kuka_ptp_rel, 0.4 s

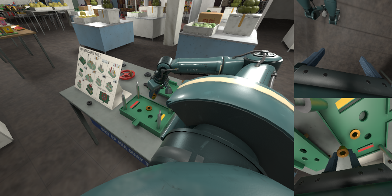R joints 90 105 -101 119 -105 66 32, 339 -496 903, 29 -8 -95, 26 97 0, 34. L joints 110 78 -83 131 111 -107 57, 300 301 1070, 0 1 -100, 0 100 1, 110. Torso joints 379. Base. Head -54 41. Camera 78 -68 1315, 44 -61 -66, -81 -58 0

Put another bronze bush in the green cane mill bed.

R: PTP_REL {A1 -2.76, A2 -11.18, A3 -0.46, A4 7.00, A5 -7.49, A6 1.90, A7 19.86}
R: GRIP(0.1)
L: PTP_REL {A1 0.06, A2 -0.03, A3 0.04, A4 0.01, A5 0.07, A6 -0.05, A7 0.07}
